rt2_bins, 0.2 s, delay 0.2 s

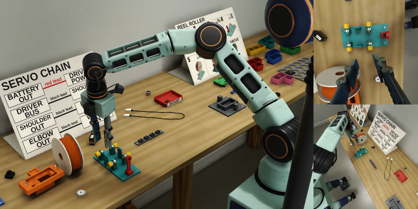R 555 252 153, 6 -9 -99, -99 -13 -5, 38. Camera -405 972 995, 60 -61 -51, -71 -70 0

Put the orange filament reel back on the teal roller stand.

0 131 134 129 116 120 153 165
